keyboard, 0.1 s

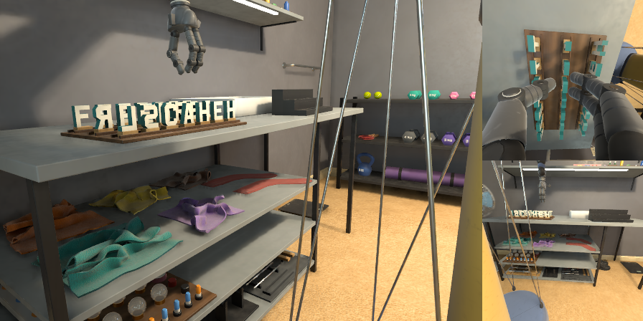R -175 -83 1068, 5 100 -3, 80 -5 -59, 24, tips 0 -24 177, 15 22 178, -15 22 178. Base. Camera 906, 0 21 98, 100 2 0

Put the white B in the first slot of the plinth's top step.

> a4 f8 w3
